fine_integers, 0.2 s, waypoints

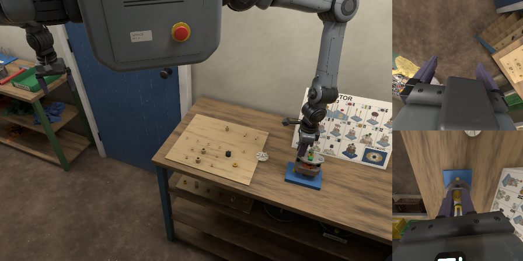R -36 -549 152, 0 0 -100, 90 -43 0, 20. L 318 388 385, 0 0 -100, 0 -100 0, 94. Base. Camera -754 51 995, 74 -16 -66, -22 -98 -1
-3561,-54917,15155,26571,16750,-8,2031,31772,38820,38458,31415,-10,2,9400,0,0,0

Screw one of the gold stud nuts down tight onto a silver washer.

-3566,-54916,15143,30932,5480,-12,1324,31793,38831,38469,31415,-8,1,9400,2,-4,0
